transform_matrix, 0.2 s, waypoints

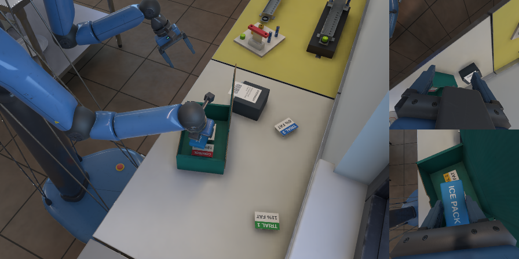R 551 -63 982, 9 44 -90, 98 -20 0, 54. L 432 269 1001, 49 -9 -87, 79 47 40, 89. Base. Camera 613 -728 1900, -8 59 -81, 99 13 0
right matrix: 0.182 0.979 0.089 0.551 0.877 -0.202 0.437 -0.063 0.446 -0.001 -0.895 0.982; gripper: 0.054
left matrix: -0.371 0.788 0.491 0.432 0.878 0.470 -0.093 0.269 -0.304 0.396 -0.866 1.001; gripper: 0.089
base: 0.000 0.000 0.000

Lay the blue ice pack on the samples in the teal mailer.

right matrix: 0.058 0.998 0.027 0.560 0.893 -0.064 0.445 -0.034 0.446 -0.002 -0.895 0.975; gripper: 0.049
left matrix: -0.370 0.789 0.491 0.432 0.878 0.470 -0.093 0.269 -0.305 0.396 -0.866 1.001
